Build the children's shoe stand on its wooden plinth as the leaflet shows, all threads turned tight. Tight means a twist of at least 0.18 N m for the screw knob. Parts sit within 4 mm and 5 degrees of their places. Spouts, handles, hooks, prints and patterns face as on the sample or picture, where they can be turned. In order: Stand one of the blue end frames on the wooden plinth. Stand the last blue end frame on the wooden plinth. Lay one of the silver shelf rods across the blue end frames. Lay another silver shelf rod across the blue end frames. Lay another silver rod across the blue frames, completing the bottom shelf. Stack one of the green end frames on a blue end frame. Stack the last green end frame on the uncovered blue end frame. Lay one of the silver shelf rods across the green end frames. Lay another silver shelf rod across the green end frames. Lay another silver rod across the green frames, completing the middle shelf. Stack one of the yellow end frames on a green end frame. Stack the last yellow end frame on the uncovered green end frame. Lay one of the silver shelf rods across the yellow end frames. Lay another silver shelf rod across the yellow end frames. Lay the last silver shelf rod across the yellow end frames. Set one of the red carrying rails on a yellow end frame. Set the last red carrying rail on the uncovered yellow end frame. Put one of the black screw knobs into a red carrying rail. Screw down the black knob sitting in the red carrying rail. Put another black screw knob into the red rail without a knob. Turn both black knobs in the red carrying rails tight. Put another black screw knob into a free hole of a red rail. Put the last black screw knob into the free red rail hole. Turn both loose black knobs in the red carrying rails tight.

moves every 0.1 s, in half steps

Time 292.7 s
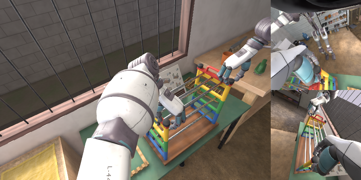C542 R609625389508600501401508488031t521531652i534582654m509583654e738578368 L517626335491600504409490540034t521471653i534416655m509419654e480563241

R499500498500412500500i500502500m500501500 L498500501500414500500t500499500m500496500
R499498498500404500500t501500501 L498498501502406499500t500498500e481498421
R501502497499398498500m500502501e424510531 L498502501502398499500
R499500498499396498500 L498498501504396498500
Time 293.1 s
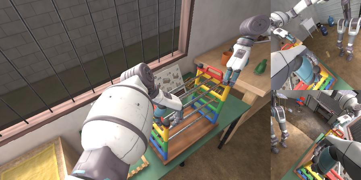C542 R609625389504600507432508427033t521531653i534584654m509585654e727581373 L517626336490599496404489473034t521469653i534415655m509415654e476562227

R499494498499400498500i500501500 L498494501504400498500
R501502497498404496500e416500523 L499502498504404498500e494484426
R502500499501410497500 L500500500504412498500
R501498502501420497500t500501500m500498500 L501496502504420500500t500498500i499502500m500501500
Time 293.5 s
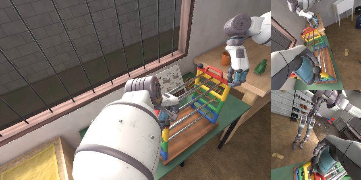C542 R609625389498600509492509401034t522531653i534585654m509585655e711581377 L516626336494600492441490420034t521469653i534415655m509415654e475558213

R500500500500446496500t500505500i500497500m500495500 L500500500504446500500t500495500i499506500m500505500
R500500500500472496500m500495500 L501498502503472501500t500495500i500506500e501488482
R500500500t500499500i500497501m500495500 L500500500t500501500i500506500m500505500
Ri500496501m500499500 L503500501500500500500t500501500i500501500m500505500
